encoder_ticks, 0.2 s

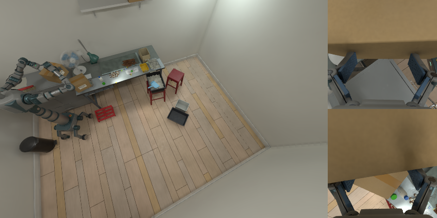R joints 78 58 -44 112 -93 103 -31, 490 -285 1079, 29 19 -94, 95 -19 26, 90. L joints 75 10 -45 85 84 -87 139, 531 -92 1071, 0 -69 -72, -96 20 -19, 94. Torso joints 320. Base. Camera -559 -1652 2327, 40 -4 -92, 0 -100 5
2935,2708,1543,3324,994,3224,1694,90,2896,2164,1533,3020,3001,1053,3624,94,320,0,0,2048

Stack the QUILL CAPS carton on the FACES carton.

2936,2697,1545,3327,1000,3212,1705,90,2892,2155,1531,3031,2994,1070,3641,88,321,0,8,1982
